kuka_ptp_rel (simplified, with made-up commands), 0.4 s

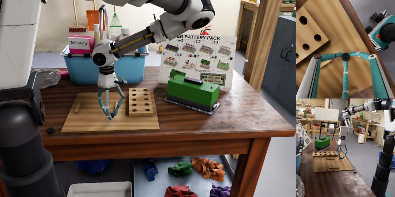R joints 55 65 -101 124 51 -66 -31, 372 -277 34, 0 0 -100, -19 98 0, 24, tips 0 -17 199, 17 10 199, -16 9 199. Torso joints 478. Base. Camera -524 -159 596, 84 -27 -47, -31 -95 0

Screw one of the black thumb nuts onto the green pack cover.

PTP_REL {A1 3.77, A2 11.89, A3 -0.55, A4 0.02, A5 6.53, A6 4.28, A7 -23.36}
GRIP(9.0)
SET_torso({t1 1.3})
